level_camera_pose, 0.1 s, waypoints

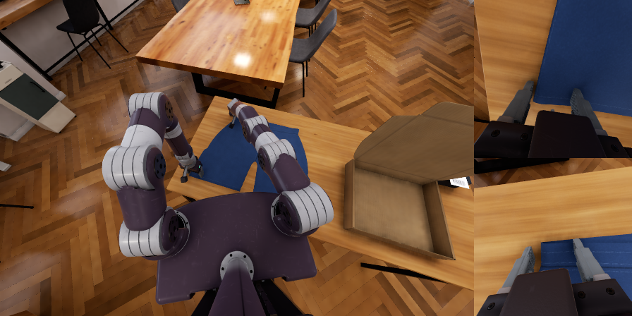R 18 820 715, 12 87 48, 97 -1 -23, 66. L -222 826 335, 0 100 -1, 96 0 -30, 64. Base. Camera 840, 0 89 45, 100 0 0
R505705429512587548597499477066 L445707334500600499596500470064 B500500500

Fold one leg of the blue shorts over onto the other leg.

R505705429511587549598500478066 L445708334500600499595500470064
